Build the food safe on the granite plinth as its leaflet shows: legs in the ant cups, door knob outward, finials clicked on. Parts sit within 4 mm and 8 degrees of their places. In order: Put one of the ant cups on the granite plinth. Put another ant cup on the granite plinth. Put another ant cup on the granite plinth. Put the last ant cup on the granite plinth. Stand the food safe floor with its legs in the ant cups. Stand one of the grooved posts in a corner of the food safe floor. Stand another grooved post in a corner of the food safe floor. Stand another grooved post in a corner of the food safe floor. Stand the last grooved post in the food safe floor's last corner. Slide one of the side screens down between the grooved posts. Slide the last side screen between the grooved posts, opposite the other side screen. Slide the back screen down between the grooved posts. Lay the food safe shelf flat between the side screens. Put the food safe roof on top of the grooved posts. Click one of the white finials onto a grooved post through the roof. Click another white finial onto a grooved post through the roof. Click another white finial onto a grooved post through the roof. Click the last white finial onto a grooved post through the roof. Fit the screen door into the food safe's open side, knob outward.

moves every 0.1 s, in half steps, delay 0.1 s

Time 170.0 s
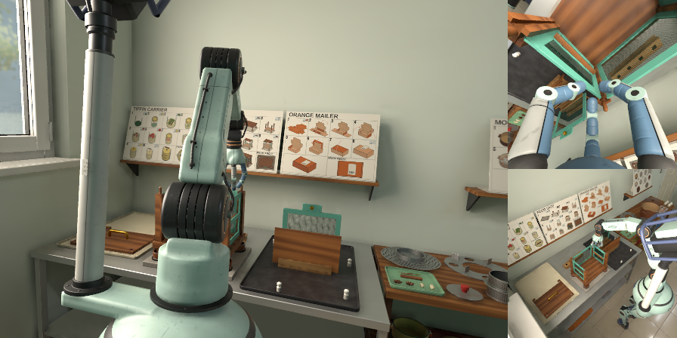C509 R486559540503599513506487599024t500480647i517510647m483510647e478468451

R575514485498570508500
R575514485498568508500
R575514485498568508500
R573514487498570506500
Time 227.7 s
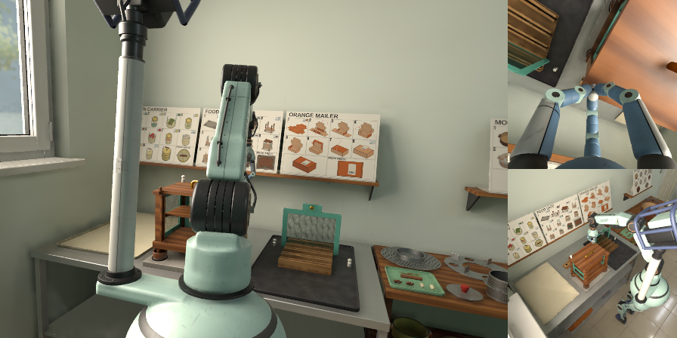C509 R489558554499600500404499526006t500490645i510506645m489506645e488473470

hold
hold
R500500500t500514492i481489487m519489488
R500504500t500505498i493496497m507496497
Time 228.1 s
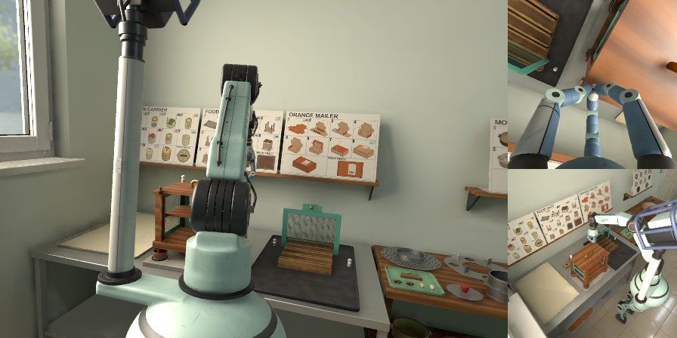C509 R489558554499600501404499526007t500490645i510506646m489506646e488473470

Rt500499500i501500500m499500500
R500494500
R500472500t500498499i502501499m498501499
R504452500t500497499i503502499m497502499
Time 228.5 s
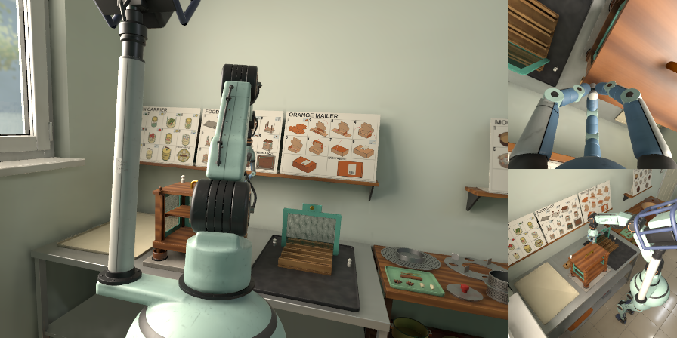C509 R489556554500600500404499526013t500487646i513508647m486507646e488473470

R528462495500508500500t500491500i506504500m494504500
R556494491498516500500m495503501
R581528486498522500500m497502501
R597554482500526500500i502501500
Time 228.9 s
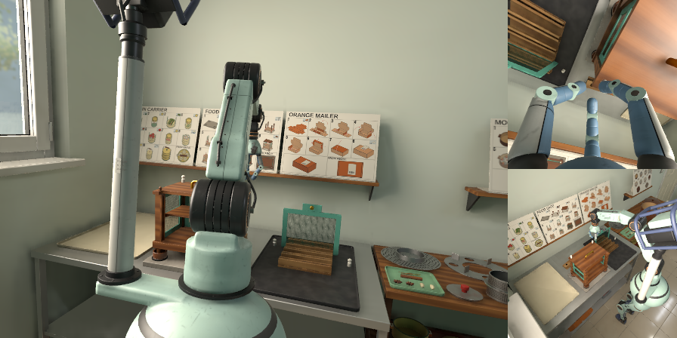C509 R500553553499600500407499536026t500479646i518511647m482510646e492472469

R605564481500528498500i501500500
R605562483500530498500
R605562483500530500500
R603564481500528500500
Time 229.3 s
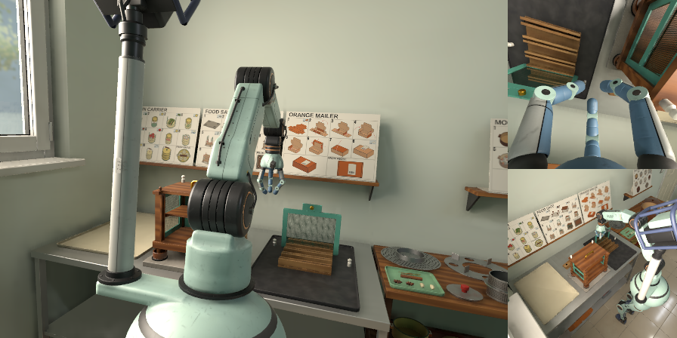C509 R523567549499600500417499556027t500478646i519511646m481510647e501476471

R603562481500528498500
R601560483500528498500
R601562483500530498500
R603564483500530498500
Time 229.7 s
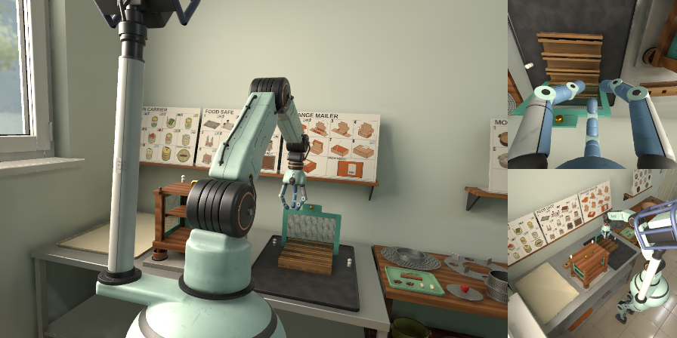C509 R546581545499600500432500573027t500478646i519511646m481510647e513483474

R605562483500528498500
R605558485500528498500
R607556487500530498500
R609556489500530498500
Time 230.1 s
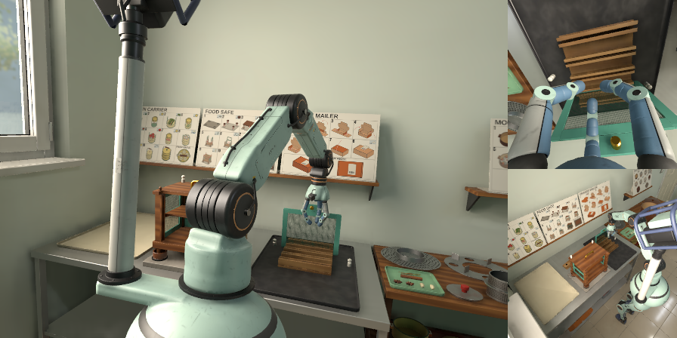C509 R570595542500600499450500586027t500478646i519511646m481510647e527495478

R609552491500528498500
R609550491500528498500
R594552492502524498500
R572552495502518498500
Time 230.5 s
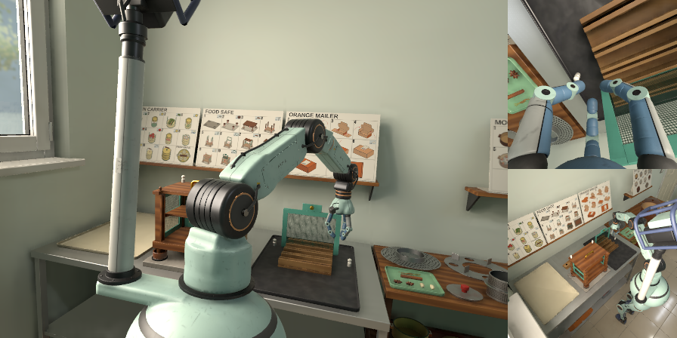C509 R593606540499600499468500595027t500478646i519511646m481510647e540512479

R542546498500512498500
R516536501
R504522500
hold
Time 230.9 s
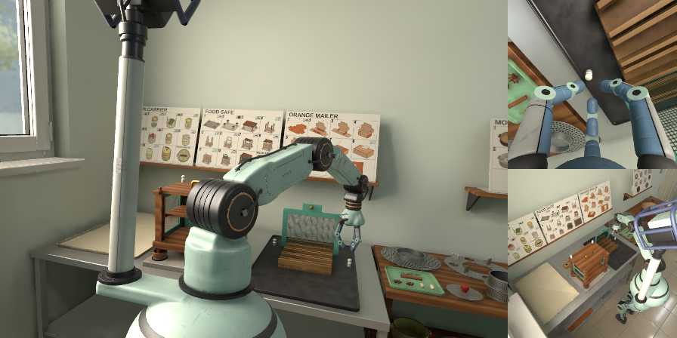C509 R599614540500600499474501596027t500478646i519511646m481510647e544521480

hold
hold
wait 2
R498500502
hold
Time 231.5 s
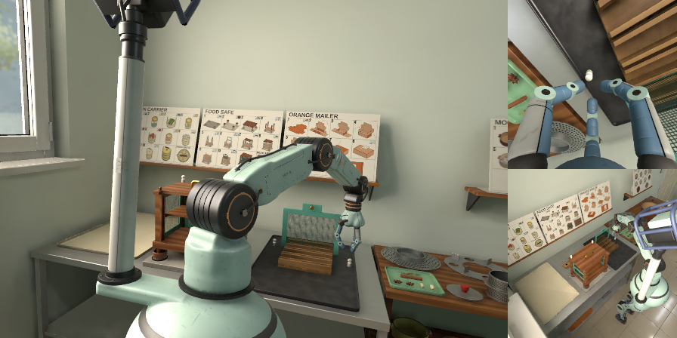C509 R599614540500600499473501596027t500478646i519511646m481510647e544521480

R500500502
hold
hold
R502522494
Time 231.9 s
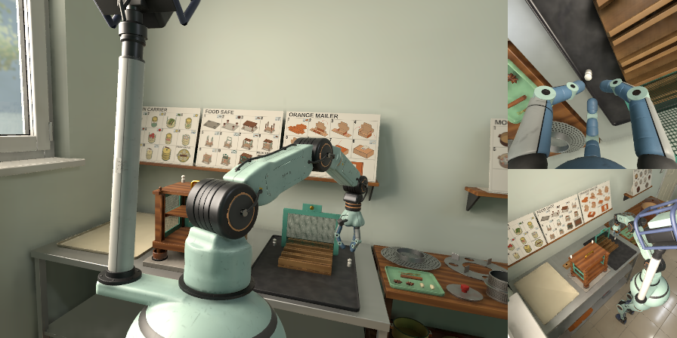C509 R599614540500600499473501596027t500478646i519511646m481510647e544521480

R506542490
R506550490502502500500
R504548494
R502540496
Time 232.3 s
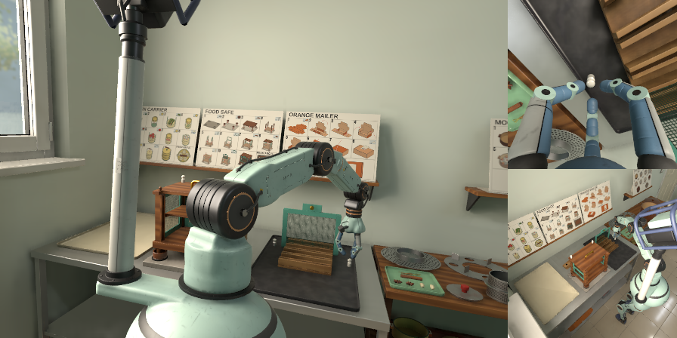C509 R600623538500600500474500597027t500478646i519511646m481510647e546526480

R502534500t500504500i496498500m504498500
R500518500
R500506500t500504500i496498500m504498500
Rt500504500i496497500m504498500
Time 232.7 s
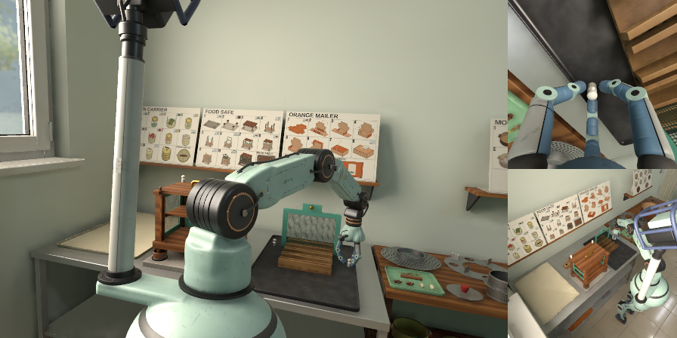C509 R600629538500600500474500597021t500482646i516509647m484509647e546529481

Rt500504500i496497500m504498500
Rt500504500i496497500m504497500
Rt500504500i495497500m505497500
Rt500499500i500500499m505497500
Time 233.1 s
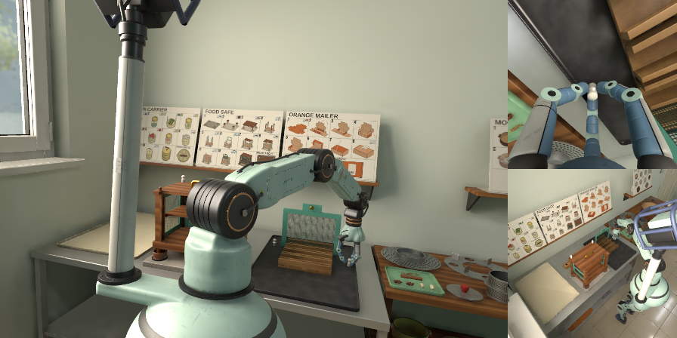C509 R600628538500600500474500597013t500485647i513507647m488507647e546529481

Rt500504498i493496496m506497497
Rt500512493i483490489m515491489
Rt500516491i480488487m518490486
Rt500515492i481489488m517491488
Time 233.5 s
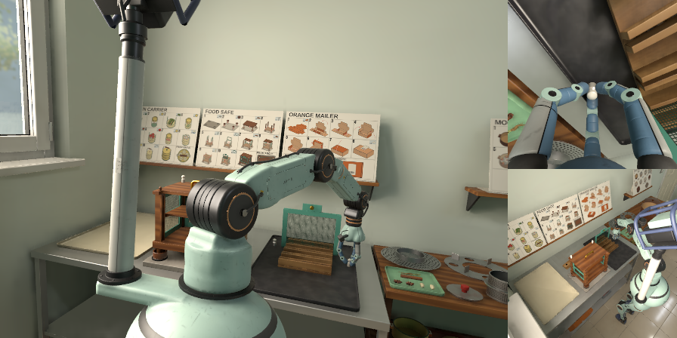C509 R600628538500600500474500597009t500486646i512507646m491505646e546529481

hold
Rt500516492i480488486m518490488
Rt500518491i477486484m520489486
Rt500519489i475485481m522488483
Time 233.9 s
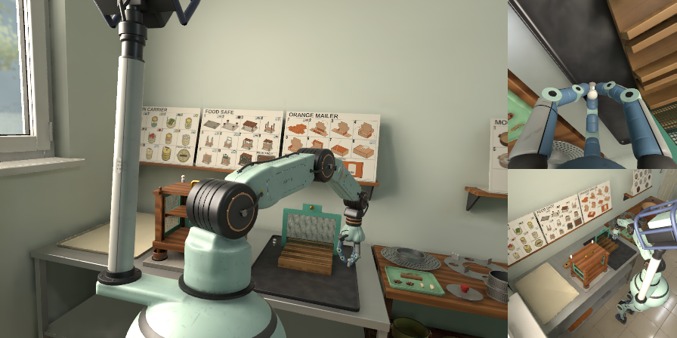C509 R600628538500600500474500597007t500487645i511506646m491505645e546529481

Rt500519489i476485482
R500498500
R500478500i476484482
R496454500500498500500t500517491i479486485m519489487
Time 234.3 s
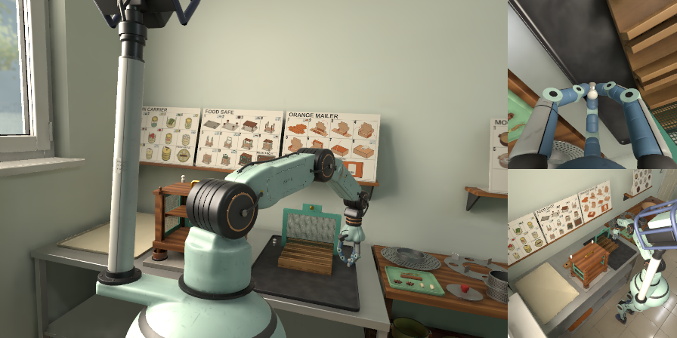C509 R600628538500600500474500597007t500488645i510506646m492505645e546528480

R482440499500494500500t500513493i483488489m515492491
R462436498500492500500
R434428497500486500500t500514492i482487487m516491489
R410426496498480502500
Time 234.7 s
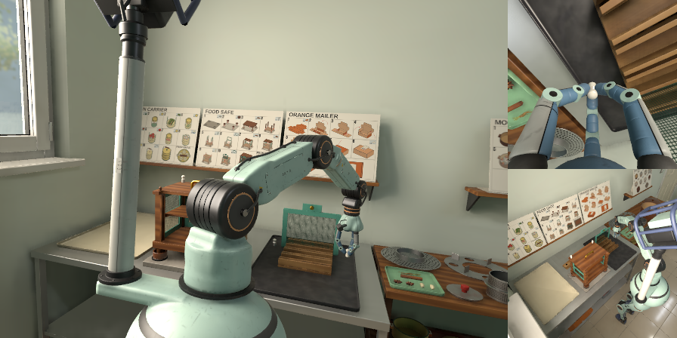C509 R594614538501600501469499595007t500487646i511506646m491505645e540511479

R400424495498476502500t500516491i479486485m519489487
R400426495498476502500t500518490i477484483m521488485
R402426496498478502500t500519489i476484482m522488484
R402426496500478502500
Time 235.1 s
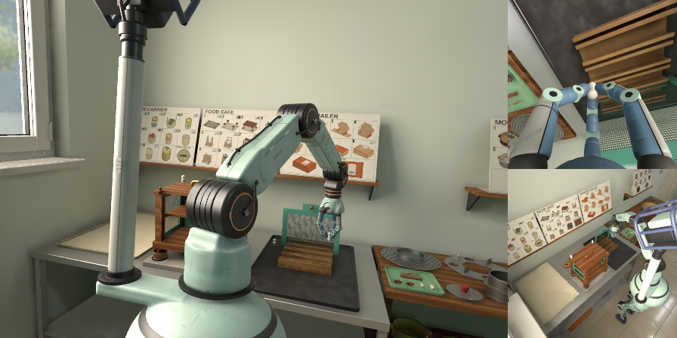C509 R572598536501600500453500588007t500488645i511506646m492505645e526491475

R398424495500476502500
R398426495498476502500
R394430495498478502500
R394436495498478502500
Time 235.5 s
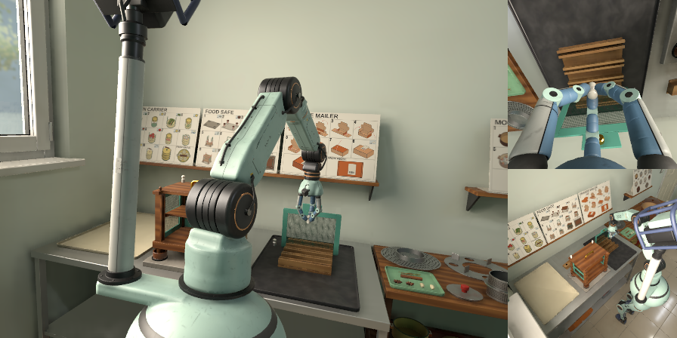C509 R550581535500600501438500579007t500488645i511506646m492505645e511476467

R390440495498476502500
R386444495500476502500
R386448495500478502500i477483481m521488484
R384450495498478502500
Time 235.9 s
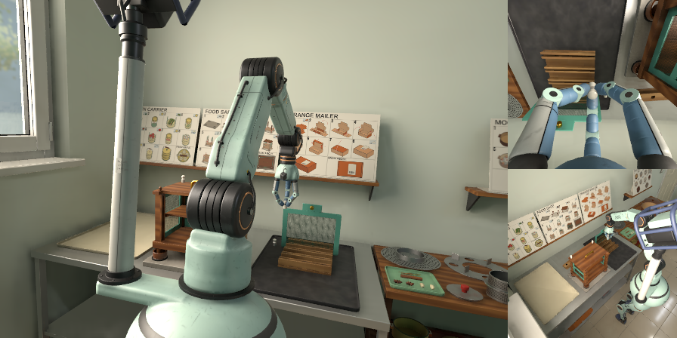C509 R526569533500600501426500567007t500488645i511506646m492505645e499467459

R386450495498478502500
R384450497500476502500
R384450495500476502500
R384450495498476502500
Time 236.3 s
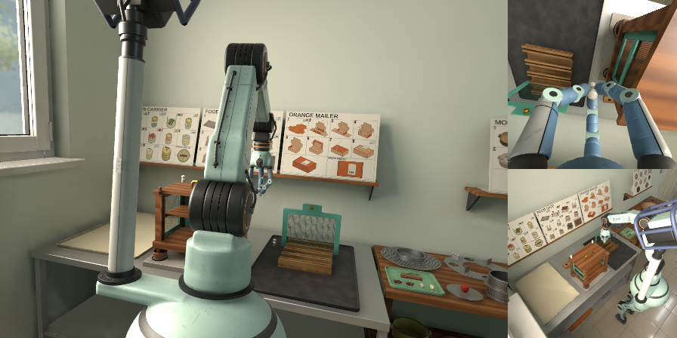C509 R500558532500600501415500553007t500488645i511506646m492505645e490462451

R384452495498476502500
R382456497500478502500
R382464495500478502500
R376474494500476502500
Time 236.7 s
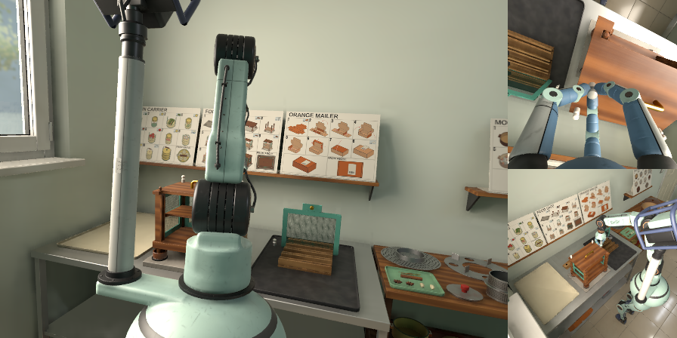C509 R475548530500600500407500537007t500488645i511506646m492504645e483460448

R374486494500476502500
R374494494498478502500
R376498494498478502500t501519488m520488485
R374500494500478502500
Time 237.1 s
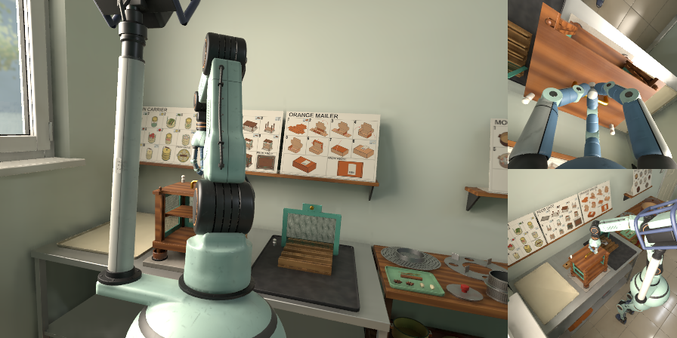C509 R447545528501600500402501520007t500488645i511506646m492504645e475462450

R376502494500476502500
R382502495500478502500
R406510496500484502500
R436518497500488502500
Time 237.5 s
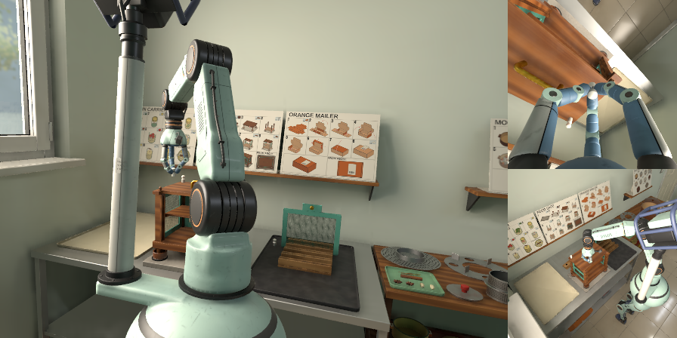C509 R421545527501600500400501504007t500488645i511506646m492504645e465466455

R466528498
R490530500t501514493i483486488m513492492
R500520500t501513493i484486488m512492492
Rt501514493
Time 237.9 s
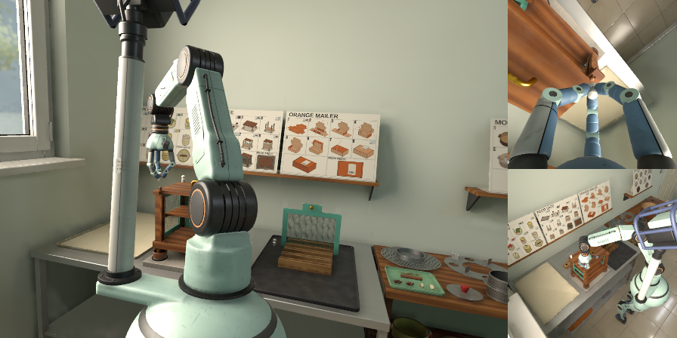C509 R415550526500600500400500500007t500487645i511506646m492505645e462468457

Rt501514492
hold
hold
R500504502
R500508502
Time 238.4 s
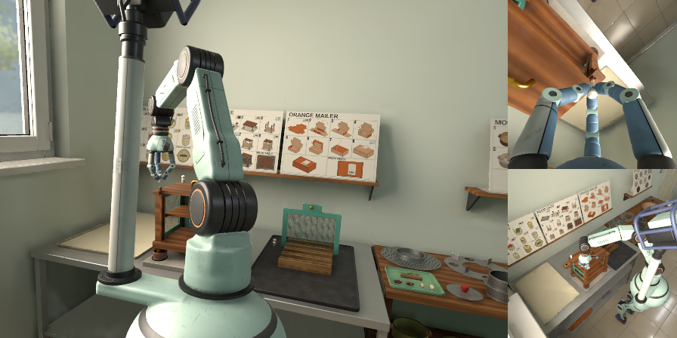C509 R415551526500600500400500500007t500487646i511505646m492504645e462468457

R500510502500500502500
R500512502498500502500t501515492i483487488m512493493
R500512502
R500510502
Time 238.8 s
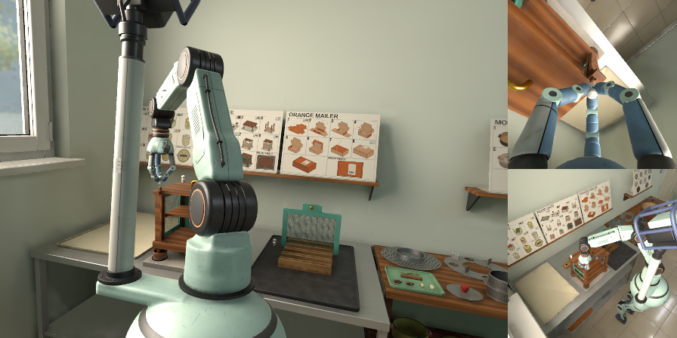C509 R415553527499600499400499500007t500487646i511505646m492504645e462468458

R500510500
R500510500
R500510500
R500512500
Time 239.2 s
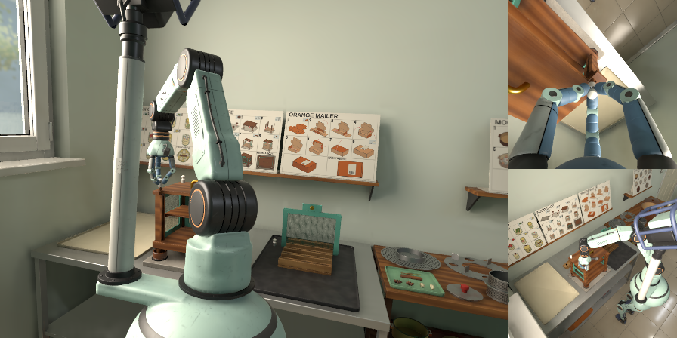C509 R415555527499600499400499500007t500487646i511505646m492505645e462469459

R500514500
R500512502
R500510500
R500512500t501515492i482486487m511492493
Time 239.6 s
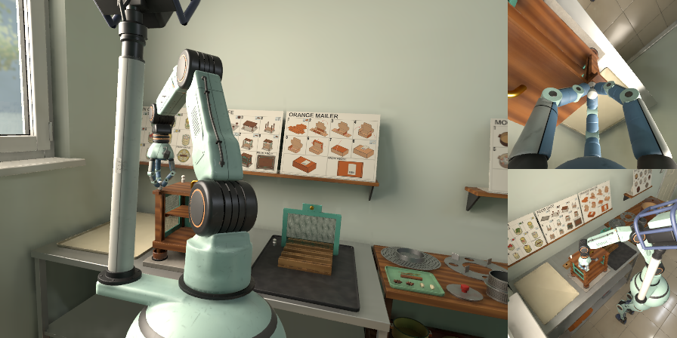C509 R415558527499600499400499500007t500487646i511505646m492505645e461469460

R500512500t501515492
R500518500t501517490i480485485m514491491
R500522500t501520488i477483481m517489488
R500524502t501520488i476483480m518488487
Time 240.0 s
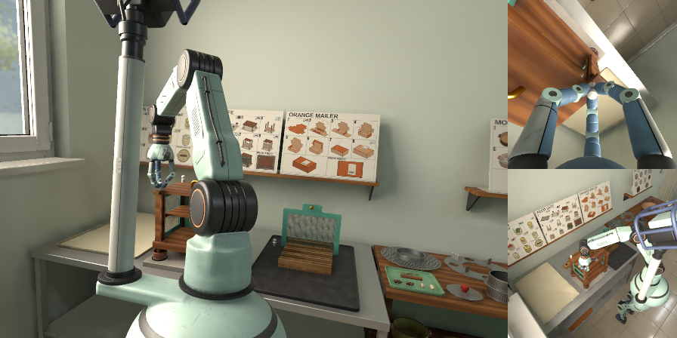C509 R415559527499600499400499500007t500488645i511505646m492505645e461469460

R498500502t500519490i475487482m523487483
R498500502
hold
hold
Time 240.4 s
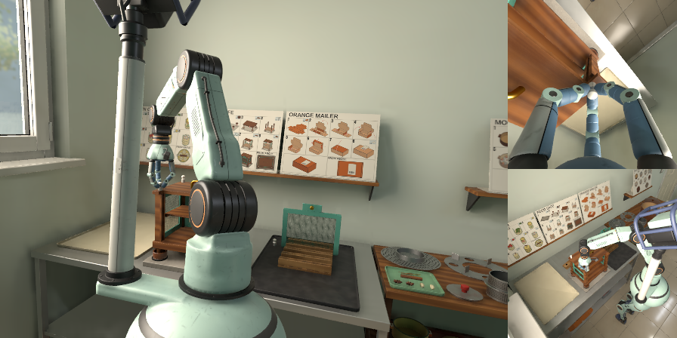C509 R415558527499600499400499500006t500488645i511506645m492505645e461469460

hold
hold
R500498500
R500492500
Rt500516491i478486485m520488486
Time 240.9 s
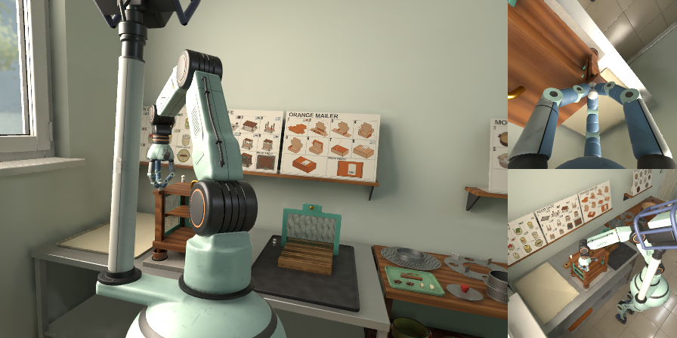C509 R415558527499600499400499500006t500488645i511506646m492505645e461469459

Rt500517490i477485483m521487484
Rt500518489i475485481m523487482
hold
Rt500514492i481488487m518490487
R500502500t500505498i493496497m506496497
R500506500t500499500i501500500m499500500
Rt500497500i503501500m497502500
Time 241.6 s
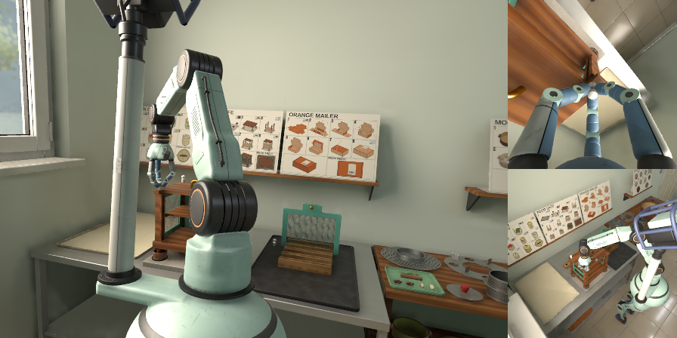C509 R415558527499600499400499500008t500487646i511507646m491505646e461469460

R500498500t500500499i500500499m500500499
R500476500t500499500i501501500m499501500
R504452502t500494500i505503500m493504500
R526440511500510500500t500492501i506504500m491505501
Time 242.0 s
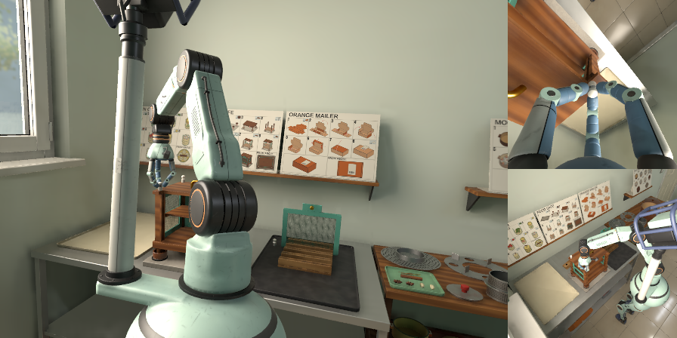C509 R415555527499600499400499500013t500485646i514508647m489506646e462468458

R551446524500520498500t500494501i505503500
R576460540500530498500m496502501
R596474550500538496500
R604482553502542496500
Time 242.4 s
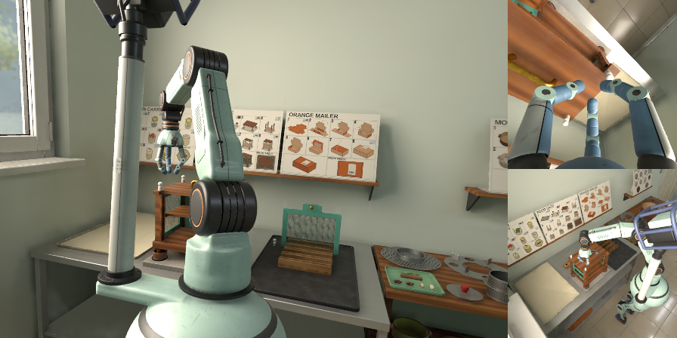C509 R428544534500600499402500518028t500478647i519511646m481511646e468467459

R606484553502542496500
R606488551502542496500
R606492553502542496500
R606496553502542496500
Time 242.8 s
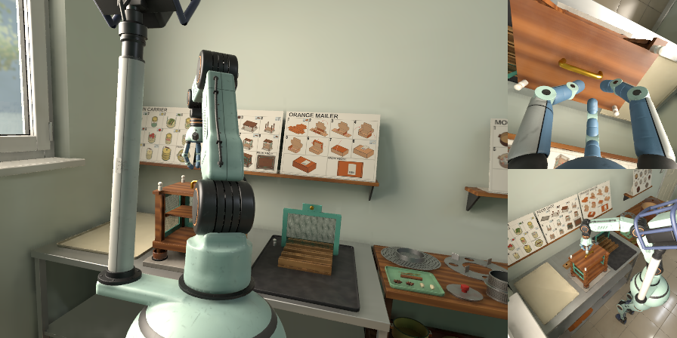C509 R452541546502600500413501549028t500478647i519511646m481511647e475469464

R606500553504542496500
R604502553504542496500
R604504553504542496500
R606518553504544496500
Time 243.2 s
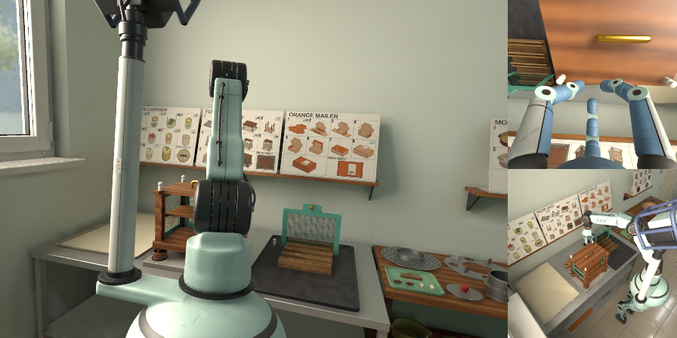C509 R475541557504600501433502574028t500478647i519511647m481511647e482475472

R598536549504546498500
R584562542504546498500
R569584533506544496500
R559598529506544496500
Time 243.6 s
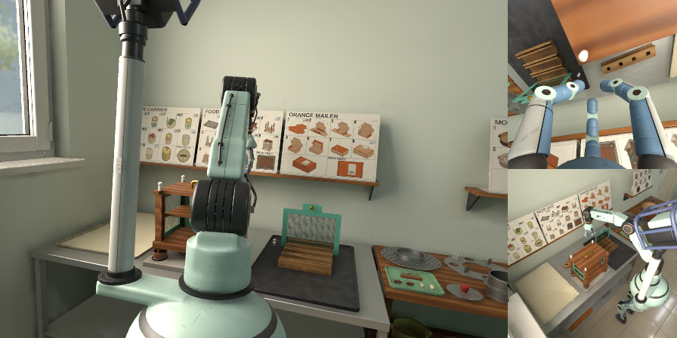C509 R495551568505600502463500593028t500478647i519511647m481511647e489483481

R551602524506542496500
R549604524506542498500
R549606524506542498500
R549606524506542498500
